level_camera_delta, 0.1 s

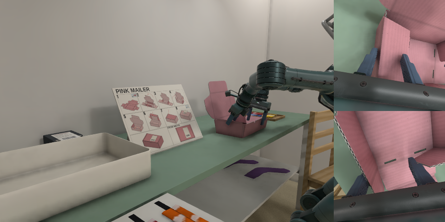R 507 278 1311, -17 98 5, -68 -16 72, 74. L 336 252 1190, -24 80 55, 72 -23 66, 48. Base. Camera 331, 0 17 99, 100 0 0

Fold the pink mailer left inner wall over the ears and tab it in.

R501496501501498500500 L500502500500500500499 B500500500
